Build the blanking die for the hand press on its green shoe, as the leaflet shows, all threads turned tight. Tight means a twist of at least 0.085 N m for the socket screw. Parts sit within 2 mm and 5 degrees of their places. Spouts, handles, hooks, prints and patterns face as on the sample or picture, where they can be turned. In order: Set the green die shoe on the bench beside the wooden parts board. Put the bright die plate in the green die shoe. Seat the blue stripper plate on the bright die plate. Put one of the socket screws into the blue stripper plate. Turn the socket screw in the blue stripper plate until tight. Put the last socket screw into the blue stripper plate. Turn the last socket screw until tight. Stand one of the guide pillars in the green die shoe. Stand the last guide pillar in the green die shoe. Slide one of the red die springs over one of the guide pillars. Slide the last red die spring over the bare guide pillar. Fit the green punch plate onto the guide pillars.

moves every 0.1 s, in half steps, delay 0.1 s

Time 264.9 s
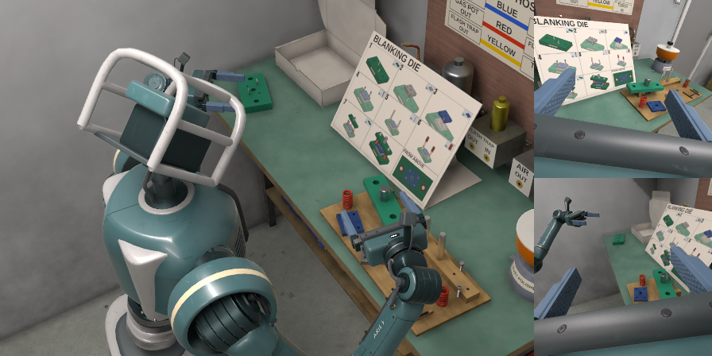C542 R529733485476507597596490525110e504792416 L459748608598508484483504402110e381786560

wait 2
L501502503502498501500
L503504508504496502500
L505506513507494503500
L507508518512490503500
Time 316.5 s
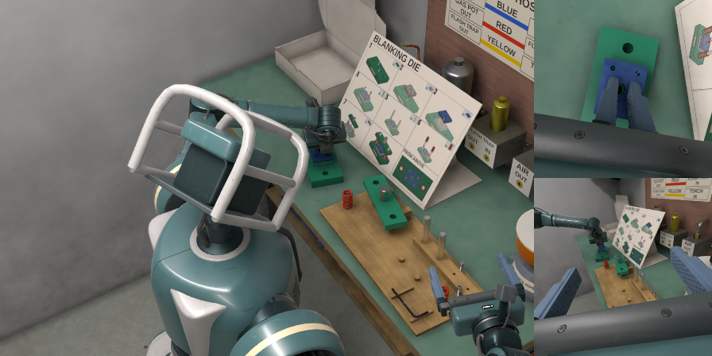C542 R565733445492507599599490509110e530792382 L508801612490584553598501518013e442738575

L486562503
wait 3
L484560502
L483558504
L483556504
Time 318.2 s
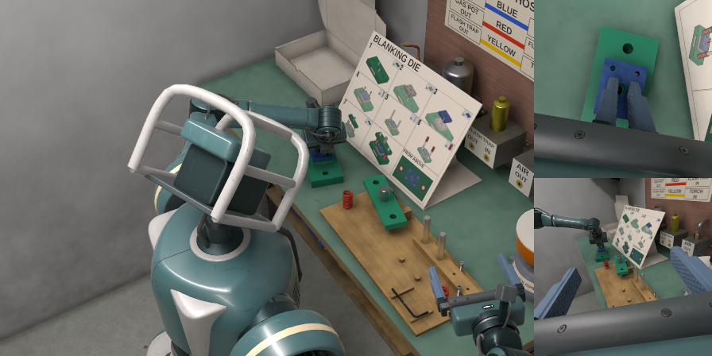C542 R565733444492507599599490509110e530792382 L508801612489583554598501518013e442738575

hold
L481560503
L481558503493500506500
L483558504
L483556504
L485556505
L486556503493500506500
hold
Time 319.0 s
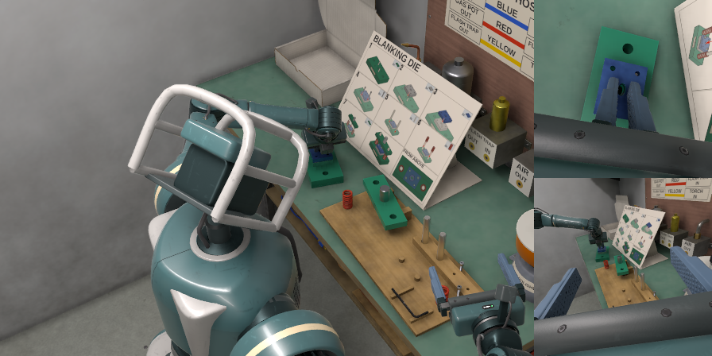C542 R565733445492507599599490509110e530792382 L508801612489583554598501518013e442738575

hold
L485560505493500506500
L482562506
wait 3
L482560506
L482558506
L483558504
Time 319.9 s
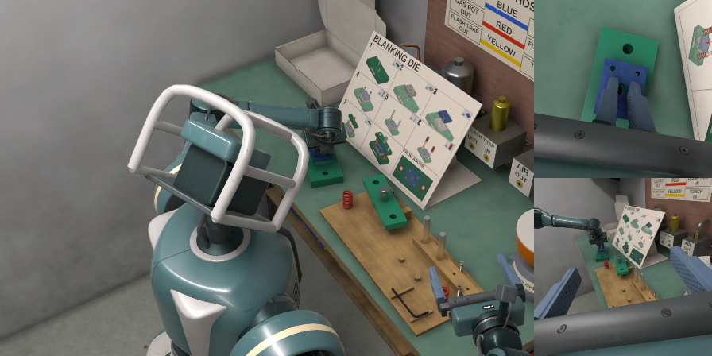C542 R565733444492507599599490509110e530792382 L508801612489583555598501518013e442738575

L484556502495500507500
hold
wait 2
L483560504
L482562506
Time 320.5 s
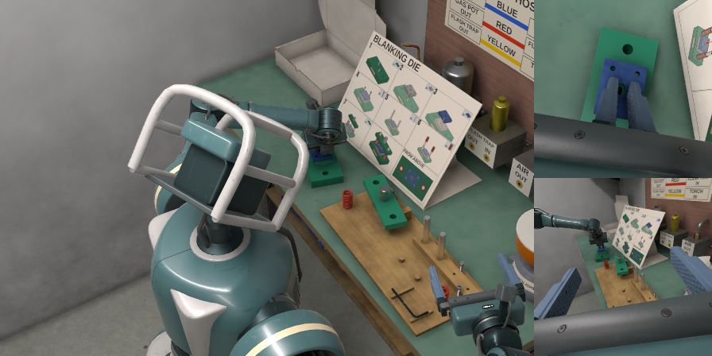C542 R565733445492507599599490509110e530792382 L508801612489582556598501518013e442738575

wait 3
L482560506
L481558505
hold
L483556504495500507500
hold
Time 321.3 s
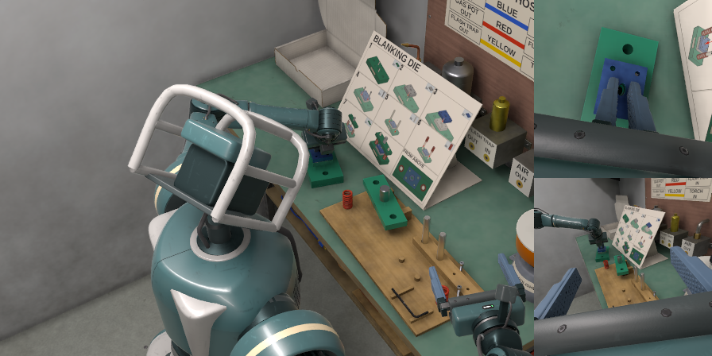C542 R566733445492507599599490509110e530792382 L508801612489582556598501518013e442738575

L482556501
hold
hold
L481560503
L481562503
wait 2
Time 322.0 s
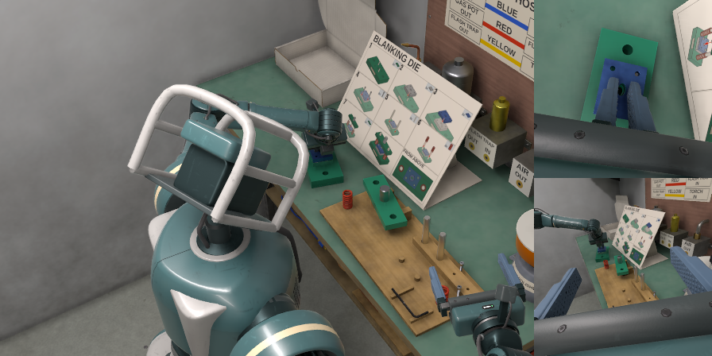C542 R565733444492507599599490509110e530792382 L508801612489582557598501518013e442738575

L481562505
L481560505
L481558505492500508500
hold
L481556505
L481556503
L483556504
hold
hold
L481560505
L481562505495500507500
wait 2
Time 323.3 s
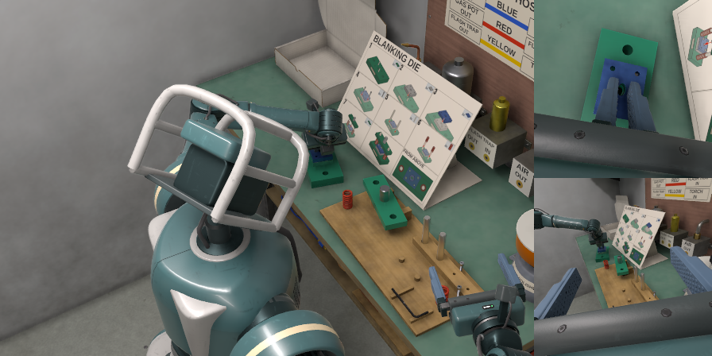C542 R565733444492507599599490509110e530792382 L508801612489581557598501518013e442739575

L482530506502498510500
L483504504511498511500
L484494497498498506500
L486488492483500499500
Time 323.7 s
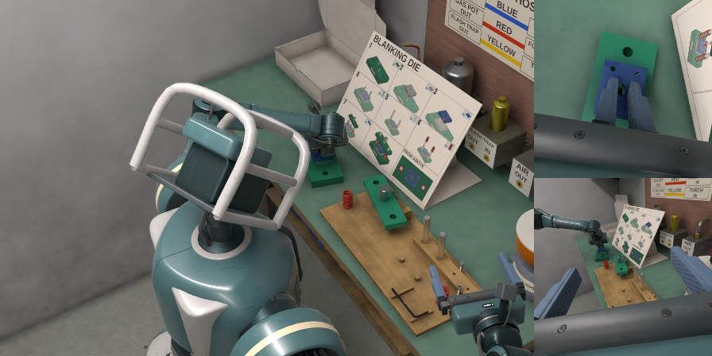C542 R566733446492507599599490509110e530792382 L508801612486578561598504518013e443739575

L497490481486500498500
L497498475494500500500
L498504480
L498504490
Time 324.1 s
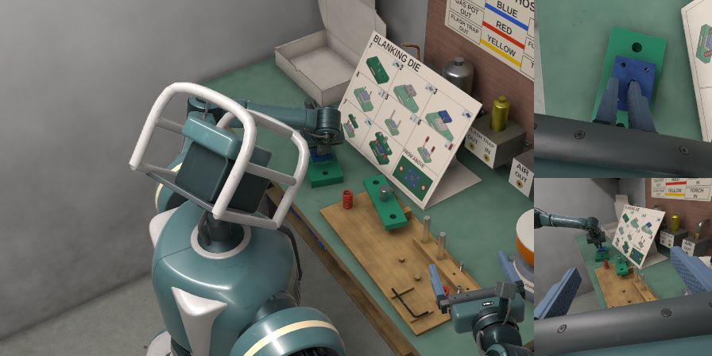C542 R566733446492507599599490509110e530792382 L505799609486583554598505518013e440737575

hold
hold
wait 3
L502504501
hold
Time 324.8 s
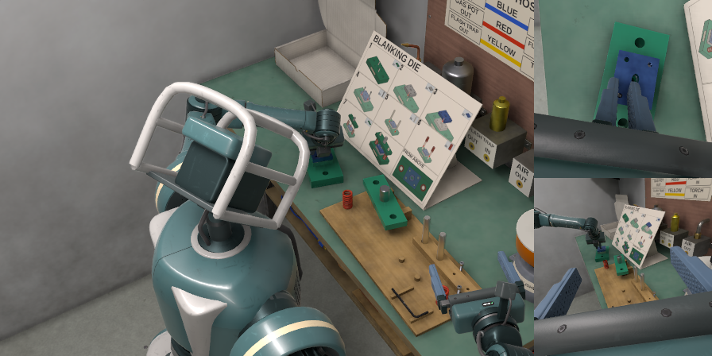C542 R566733446492507599599490509110e530792382 L505800607486583554598505518013e440737575

L500502500
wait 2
L500506500
L500516500
L499522502
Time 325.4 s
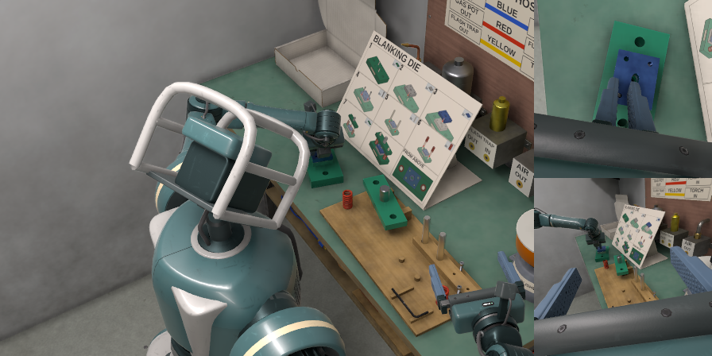C542 R566733446492507599599490509110e530792382 L505801607486583554598505518013e440738575

L497526501
L497534503
L497540503
L497546503
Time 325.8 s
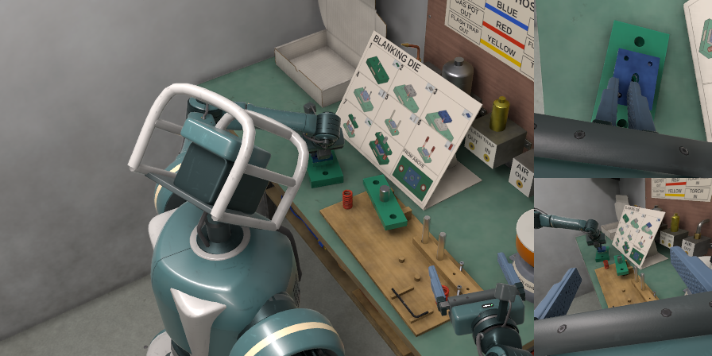C542 R565733445492507599599490509110e530792382 L505801607487582556598504518013e440738575

L495548502
L492548503
hold
L492548503494500504500
hold
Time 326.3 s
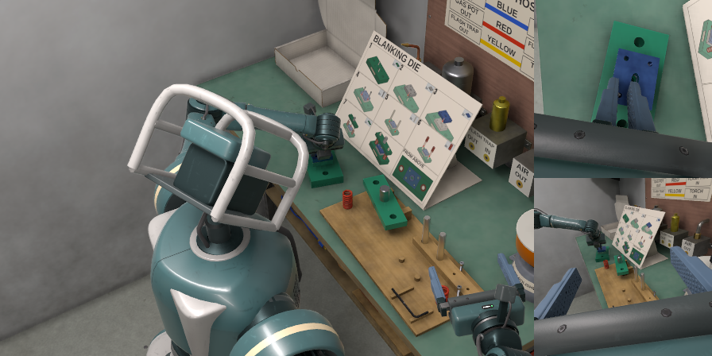C542 R565733445492507599599490509110e530792382 L505801607487581557598503518013e440738575

hold
L492522503505500509500
L492498503512498512500
L491490501498500504500
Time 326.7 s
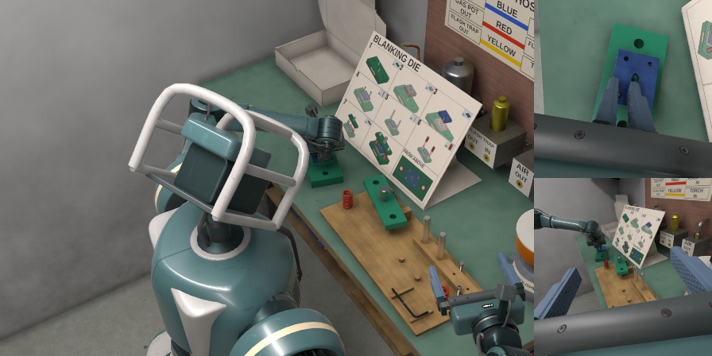C542 R566733445492507599599490509110e530792382 L505801607484578560598506518013e441739575

L494488500485502494500
L497492497488500493500
L501498498494500498500
hold
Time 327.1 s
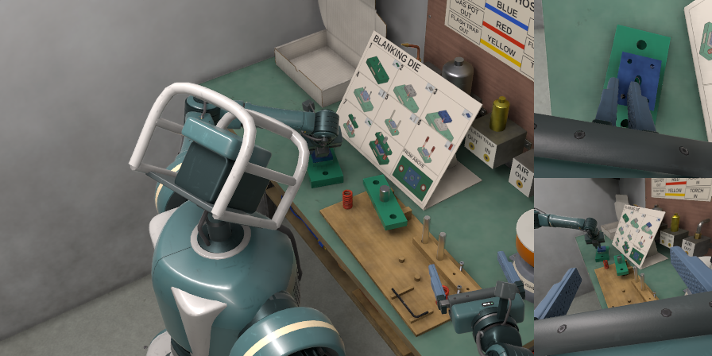C542 R566733446492507599599490509110e530792382 L504799607486582555598505518013e439738575

L499500502500500500487
hold
L500502500
hold
hold
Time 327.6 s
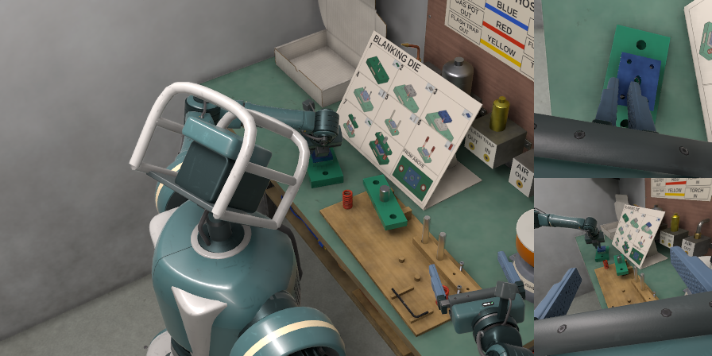C542 R566733446492507599599490509110e530792382 L504799607486582555598505518013e439737575

hold
hold
L500504500
L498508499
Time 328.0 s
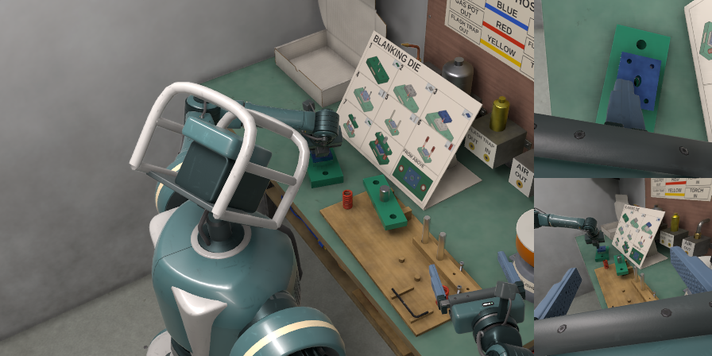C542 R566733446492507599599490509110e530792382 L504799607486582555598505518000e439737575

L497516501499500502500
L497524503497500501500
L497526501497500501500
L495534502497500503500
